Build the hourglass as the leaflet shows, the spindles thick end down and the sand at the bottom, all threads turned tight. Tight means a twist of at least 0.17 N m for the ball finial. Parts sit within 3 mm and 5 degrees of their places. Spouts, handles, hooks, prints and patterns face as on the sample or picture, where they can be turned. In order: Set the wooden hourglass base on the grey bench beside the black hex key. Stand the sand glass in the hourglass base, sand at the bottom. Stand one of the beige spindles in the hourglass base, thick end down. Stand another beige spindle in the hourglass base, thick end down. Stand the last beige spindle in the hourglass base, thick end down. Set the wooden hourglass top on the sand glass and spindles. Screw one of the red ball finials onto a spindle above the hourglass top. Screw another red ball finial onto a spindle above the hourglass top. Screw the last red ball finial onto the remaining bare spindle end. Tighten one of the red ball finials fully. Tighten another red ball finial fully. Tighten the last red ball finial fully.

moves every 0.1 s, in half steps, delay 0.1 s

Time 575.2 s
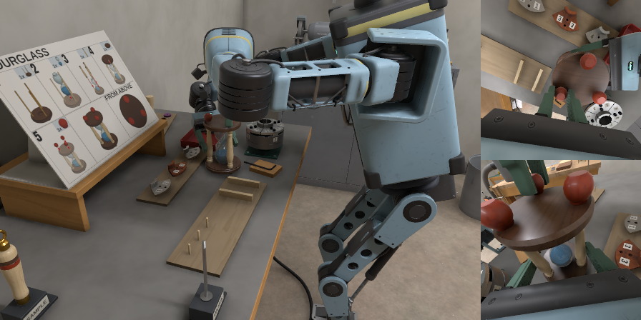C528 R487625505534548419408500461088e530584595 L494601495500600500509500600024e502552419

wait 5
L501500498499536502500
L501500498499564502500
L500500500500546500500
hold
L500500500500504500500
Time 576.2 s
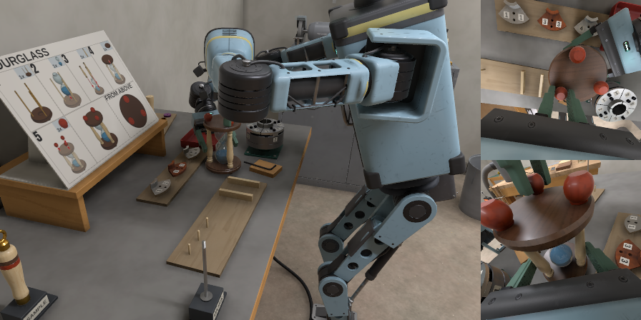C528 R487625505534548419408500462088e530584595 L494601495500600500537500593023e502553419

hold
hold
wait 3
R502500501500498500514 L501500498500502500511
hold
hold
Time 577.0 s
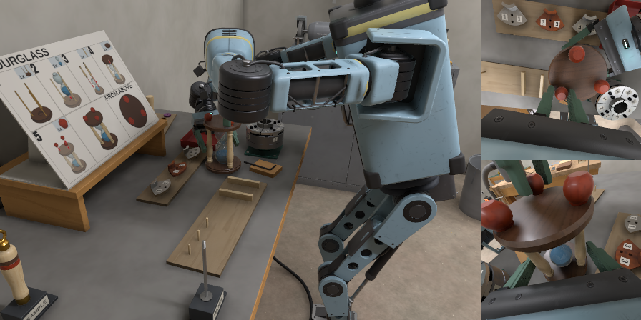C528 R487625505534548419408500461101e530584595 L494601495500600500539500592033e502553419

R500500500
hold
hold
L500478500500496500500e500482500
L499456502500488500500e499470504
L495454504500466500500e498472509
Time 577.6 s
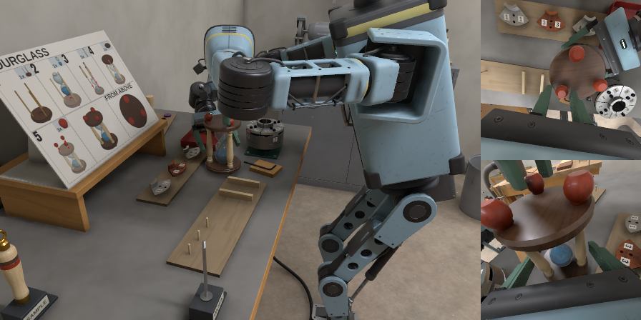C528 R487625505535548419408500461102e530584595 L494598495500600500537500593034e502551419

L488466506500442500500e497478510
L480476510501430498500
L474484515501426498500
L470492517500422500500
R500500500500500500479 L467498518500420500500
